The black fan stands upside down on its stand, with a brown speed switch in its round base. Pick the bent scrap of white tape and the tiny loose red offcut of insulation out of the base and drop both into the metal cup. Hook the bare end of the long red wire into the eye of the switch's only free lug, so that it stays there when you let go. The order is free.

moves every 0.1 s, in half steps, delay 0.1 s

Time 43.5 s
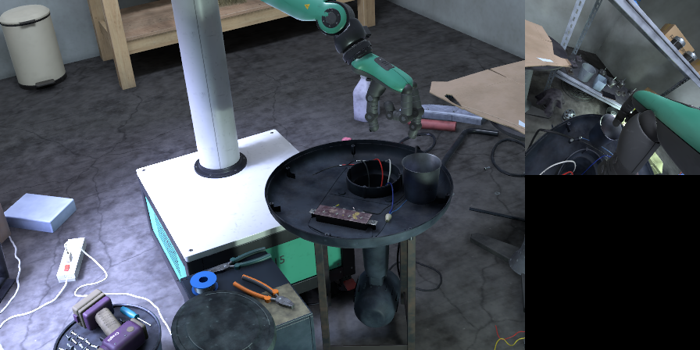C531 R554681589497599487579494439045t522511654i522599655m509554593

R495506512501488506500t500509500i501488500
R495506512501488506500t500509500i501488500
R495506514501488506500t500510500i501488500
R495506514500488506500t500510500i501488500
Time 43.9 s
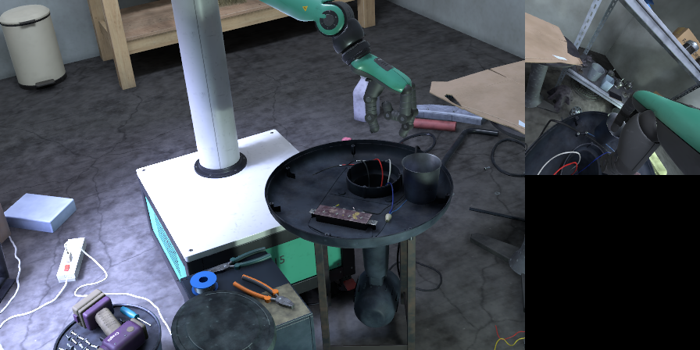C531 R553682592494599488585499447026t522523654i523584655m509554593

R495506514500486506500t500511500i501492500
R495506512501486506500t500511500i501494500
R495504512501488506500t500512500
R497504513501488504500t500502499i500496499
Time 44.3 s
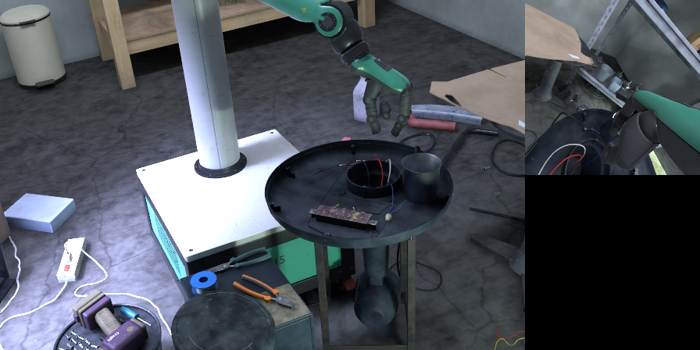C531 R552684594491599487590503456008t522536654i524575655m509554593

R497506513501488504500t501510497i502488497m500500498
R495506512501488504500t500504500i500499500m500500501
R495506514501486504500t500506499i500497499m499500500
R493506514501486504500t500511497i501491497m500500497
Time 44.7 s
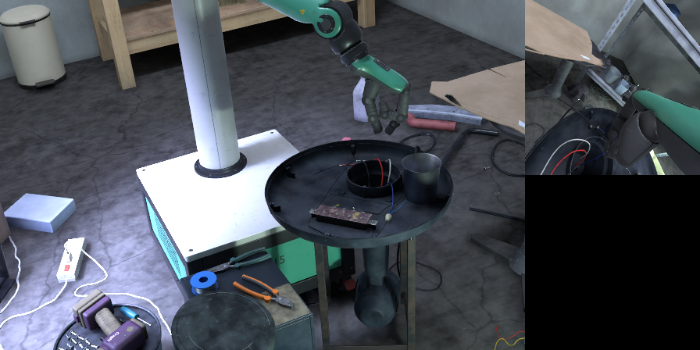C531 R551685597489598486594506465000t522543653i525570654m509554593

R493506514501486504500t499498501i499503501m500500501
R495506514501486504500t500502500i500499500m500500499
R495506512501488504500t500496502i499508502m500500502
R495506512501488504500t500498501
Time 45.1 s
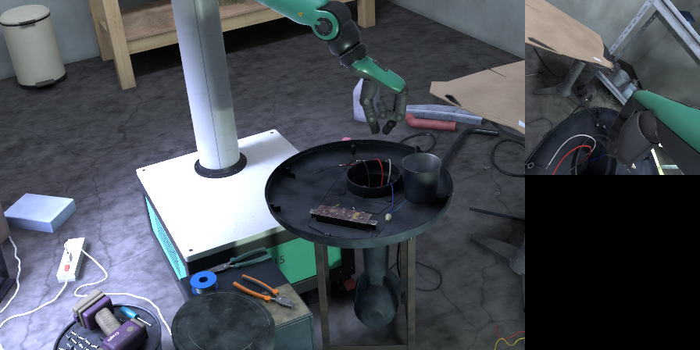C531 R550686600487598485596509475000t522545652i525568654m508554591

R495506514503486503500
R495506514502486501500
R495506512500486502500
R493506512500486502500
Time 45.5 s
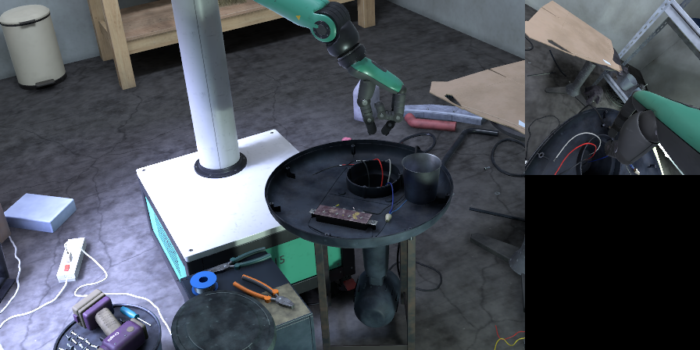C531 R548688603487598484598511486000t521543653i524573655m509554593

R495506514500486502500
R495506514500488502500
R497506511500488502500
R494508510500488500500
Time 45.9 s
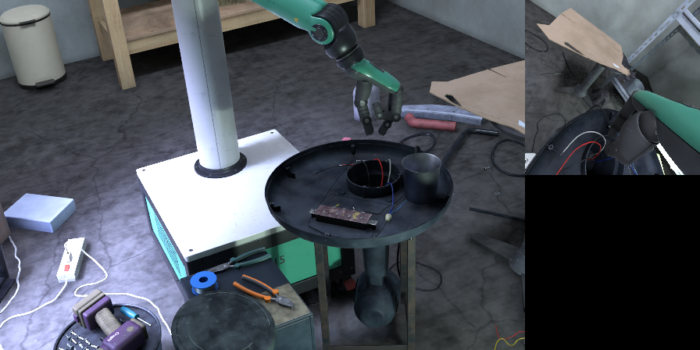C531 R547689606487598483599512496000t521543653i524573655m509554593

R496508509500488500500
R495508512502490500500
R496508509502490500500
R494512510500490500500
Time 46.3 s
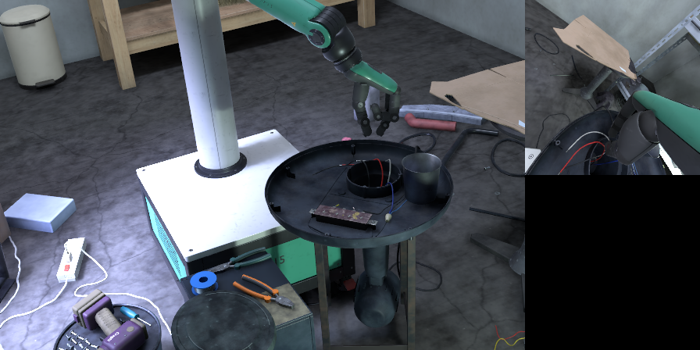C531 R546691608489598483599512503000t521543653i524573655m509554593

R496512509500490500500
R496514509500492500500
R498516507500494500500
R499520504500494500500
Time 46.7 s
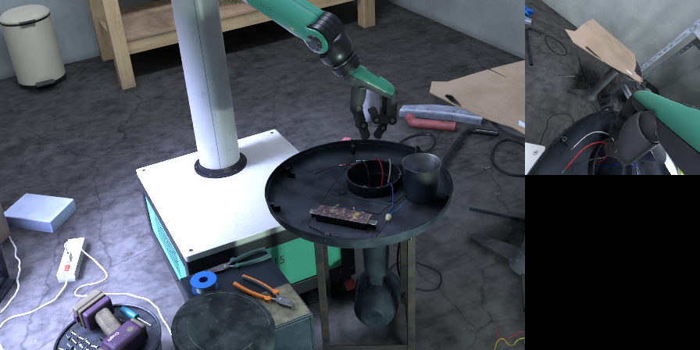C531 R546694610490598482599512511000t521543653i524573655m509554593

R499524502
R500524500
R500522500
R500518500
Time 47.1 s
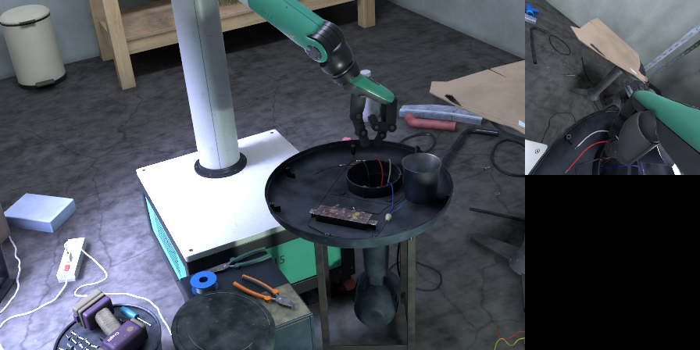C531 R545699610490598481599512512001t521543653i524573655m509554593

R500514500
R500508500
hold
hold
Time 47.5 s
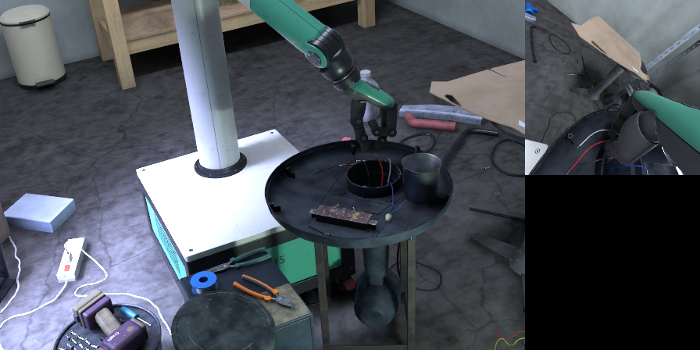C531 R545702610490598481599512512001t521543653i524573655m509554593

hold
R500508500
R500518500
R500524500
R500524500
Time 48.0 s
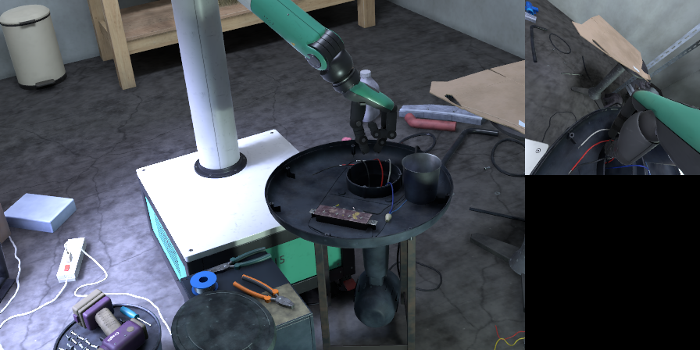C531 R545705610490598481599512512001t521543653i524573655m509554593

R500522500
R498520500
R500516500
R500514500
